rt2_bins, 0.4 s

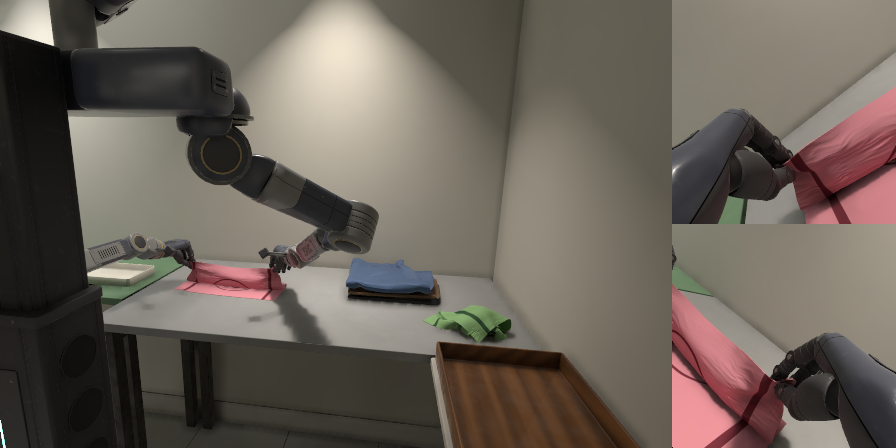R 586 -151 850, 38 38 -85, 78 37 51, 0, tips 17 52 120, 26 56 125, 4 51 124, -13 50 122, -28 52 109. L 602 158 848, 52 -16 -84, -82 17 -54, 0, tips 14 -42 124, 22 -49 125, 6 -48 126, -13 -47 122, -28 -49 109. Base. Camera -549 -515 1259, 97 14 -21, 15 -99 2

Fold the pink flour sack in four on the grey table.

0 151 129 150 127 140 124 255 128 128 128 128 128 128 128 128 128 128 128 128 128 128 128 150 128 150 130 140 129 254 128 128 128 128 128 128 128 128 128 128 128 128 128 128 128 128 128 128
